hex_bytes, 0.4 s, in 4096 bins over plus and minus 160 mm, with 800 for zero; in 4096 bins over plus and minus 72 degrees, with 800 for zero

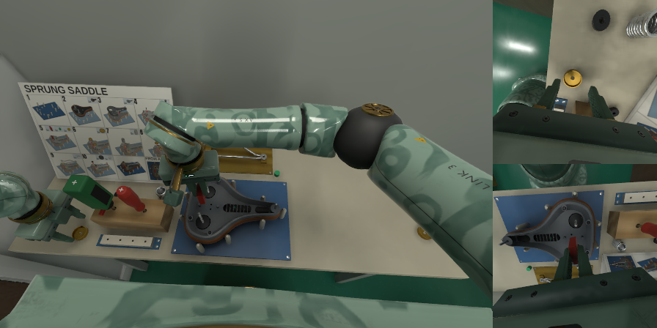R -111 459 232, 1 100 -2, -99 1 -12, 12. L -470 579 181, 0 100 1, 5 -1 100, 54. Base. Camera 615, 0 83 56, 100 0 0

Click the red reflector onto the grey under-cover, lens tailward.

7C08DD9F97FC7FD8E8EFF80080080080080080082B800800800
